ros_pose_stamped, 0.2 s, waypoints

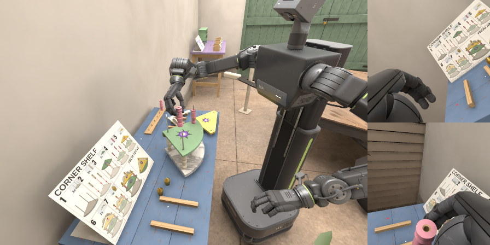R 570 9 362, -18 49 -85, 94 33 -1, 19, tips 13 22 105, 20 53 106, 6 55 105, -8 35 48, -18 35 44. L 421 379 177, 49 -13 -86, -83 22 -50, 36, tips 13 -15 104, 20 -63 105, 5 -63 105, -9 -34 56, -18 -33 50. Base. Camera 728 619 729, -23 -80 -55, -95 30 -4
right_pose: {position: {x: 0.5700, y: 0.0085, z: 0.3621}, orientation: {x: -0.556, y: -0.785, z: -0.155, w: 0.224}}
right_gripper: {position: 0.0192}
right_thumb: {thumb_x: 0.0125, thumb_y: 0.0223, thumb_z: 0.1046}
right_index: {index_x: 0.0200, index_y: 0.0535, index_z: 0.1055}
right_middle: {middle_x: 0.0056, middle_y: 0.0547, middle_z: 0.1053}
right_ring: {ring_x: -0.0085, ring_y: 0.0351, ring_z: 0.0483}
right_little: {little_x: -0.0182, little_y: 0.0347, little_z: 0.0436}
left_pose: {position: {x: 0.4210, y: 0.3794, z: 0.1769}, orientation: {x: -0.588, y: 0.766, z: -0.206, w: 0.159}}
left_gripper: {position: 0.0357}
left_thumb: {thumb_x: 0.0126, thumb_y: -0.0149, thumb_z: 0.1041}
left_index: {index_x: 0.0200, index_y: -0.0635, index_z: 0.1052}
left_middle: {middle_x: 0.0053, middle_y: -0.0630, middle_z: 0.1048}
left_ring: {ring_x: -0.0086, ring_y: -0.0338, ring_z: 0.0558}
left_little: {little_x: -0.0177, little_y: -0.0332, little_z: 0.0498}
base: {forward: 0.0000, left: 0.0000, turn_left: 0.000}

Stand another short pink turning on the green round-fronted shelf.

right_pose: {position: {x: 0.5634, y: 0.0041, z: 0.3511}, orientation: {x: -0.559, y: -0.788, z: -0.145, w: 0.212}}
right_gripper: {position: 0.0047}
right_thumb: {thumb_x: 0.0135, thumb_y: 0.0312, thumb_z: 0.1025}
right_index: {index_x: 0.0193, index_y: 0.0478, index_z: 0.1048}
right_middle: {middle_x: 0.0055, middle_y: 0.0518, middle_z: 0.1038}
right_ring: {ring_x: -0.0087, ring_y: 0.0349, ring_z: 0.0487}
right_little: {little_x: -0.0179, little_y: 0.0348, little_z: 0.0434}
left_pose: {position: {x: 0.4210, y: 0.3797, z: 0.1767}, orientation: {x: -0.588, y: 0.766, z: -0.205, w: 0.160}}
left_gripper: {position: 0.0358}
left_thumb: {thumb_x: 0.0125, thumb_y: -0.0147, thumb_z: 0.1041}
left_index: {index_x: 0.0201, index_y: -0.0632, index_z: 0.1050}
left_middle: {middle_x: 0.0053, middle_y: -0.0631, middle_z: 0.1046}
left_ring: {ring_x: -0.0088, ring_y: -0.0342, ring_z: 0.0556}
left_little: {little_x: -0.0174, little_y: -0.0332, little_z: 0.0499}
